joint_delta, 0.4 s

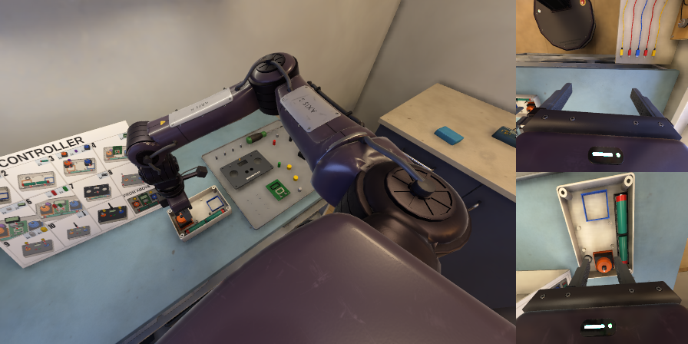R joints 91 28 -108 93 -72 -1 78, 483 -111 64, 1 0 -100, -97 23 -1, 46. L joints 151 67 -139 136 -82 21 137, 337 281 231, 0 0 -100, 24 97 0, 110. Torso joints 755. Base. Head -46 52. Camera 109 -52 640, 43 -45 -78, -72 -70 0

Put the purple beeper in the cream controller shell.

R531677469576508497543481 L491501497500506490500500 T506 B500500500
